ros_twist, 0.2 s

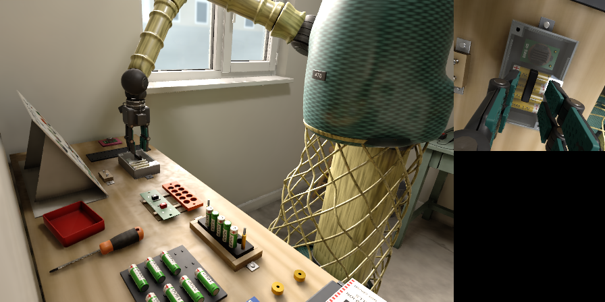R 738 -277 89, 2 0 -100, -97 -24 -1, 35. Base. Camera 872 729 484, -41 -83 -38, -91 42 6

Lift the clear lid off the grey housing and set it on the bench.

twist: {linear: {x: 0.000, y: 0.000, z: -0.024}, angular: {x: 0.00, y: 0.00, z: 0.00}}
gripper: {position: 0.035}
cmd_vel: {linear: {x: 0.000, y: 0.000}, angular: {z: 0.00}}
